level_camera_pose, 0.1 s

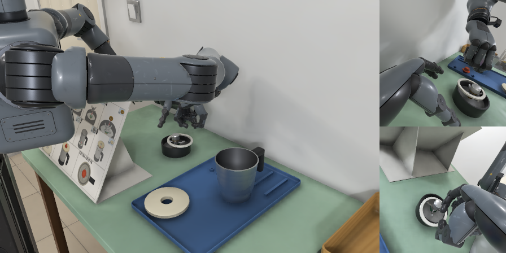R -16 527 1024, -2 100 -4, -93 0 38, 5, tips 18 31 108, 25 61 109, 6 44 73, -13 40 65. L -69 564 1134, 1 55 -84, -100 8 4, 96, tips 17 13 122, 29 -106 123, 6 -107 125, -13 -40 66. Base. Camera 618, -2 45 89, 100 4 0
R496632506498600496407500538005t500500500i500500500m500500500r500500500 L483641534501555416400508504096t500500500i500500500m500500500r500500500 B500500500

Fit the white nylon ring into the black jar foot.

R496631506498600496407500538005m500500501r500500501 Lt499500500i500499500
